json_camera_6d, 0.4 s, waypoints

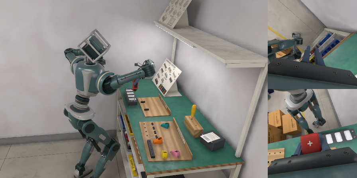R 3 -58 1938, -62 75 23, -18 -43 89, 42. L -344 -176 2271, -5 91 42, 78 -23 58, 16. Base. Camera 997, 5 -91 -42
{"right": {"position": [0.003, -0.058, 1.938], "rotation": [-0.765, -0.506, -0.398, -0.179, -0.426, 0.887], "gripper": 0.042}, "left": {"position": [-0.344, -0.176, 2.271], "rotation": [-0.622, -0.355, 0.698, 0.782, -0.228, 0.580], "gripper": 0.016}, "base": [0.000, 0.000, 0.000]}

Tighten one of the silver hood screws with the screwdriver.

{"right": {"position": [0.006, -0.056, 1.939], "rotation": [-0.762, -0.504, -0.406, -0.188, -0.429, 0.884], "gripper": 0.032}, "left": {"position": [-0.344, -0.176, 2.271], "rotation": [-0.618, -0.358, 0.700, 0.785, -0.224, 0.578], "gripper": 0.016}, "base": [0.000, 0.000, 0.000]}
